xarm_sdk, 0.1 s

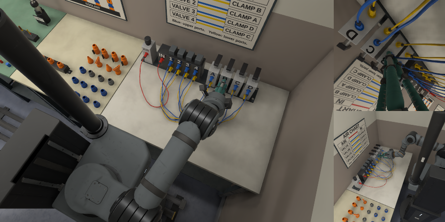R 271 633 100, -1 92 -39, 1 -39 -92, 15. Base. Camera 304 59 979, -22 35 -91, 90 43 -5
arm.set_servo_cartesian([271.2, 633.4, 99.5, -113.3, -0.1, 1.0])
arm.set_gripper_position(97)
base.move(0.0, 0.0, 0.0)

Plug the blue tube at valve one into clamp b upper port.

arm.set_servo_cartesian([271.0, 631.4, 99.8, -113.3, -0.1, 1.1])
arm.set_gripper_position(0)
base.move(-0.1, 0.0, 0.0)
